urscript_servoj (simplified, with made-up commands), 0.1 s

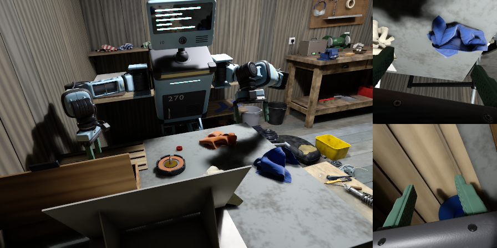R joints 123 71 -91 94 -89 92 -54, 503 -468 82, 1 0 -100, 97 -24 1, 55. L joints 113 44 -67 110 -115 90 -127, 588 195 173, 52 -8 -85, 14 99 -1, 110. Torso joints 361. Base. Camera 1360 -221 558, -90 16 -42, 20 98 -7
right: servoj([2.1502, 1.2456, -1.5823, 1.6405, -1.5561, 1.6011, -0.9343])
right: rq_move(127)
left: servoj([1.9780, 0.7640, -1.1739, 1.9147, -1.9999, 1.5689, -2.2159])
left: rq_move(0)
set_torso([0.361])
set_base([0.000, 0.000, 0.0000])

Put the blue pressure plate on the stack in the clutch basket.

right: servoj([2.1301, 1.2664, -1.5721, 1.5362, -1.5652, 1.5932, -1.1729])
set_base([0.000, 0.000, -0.0003])
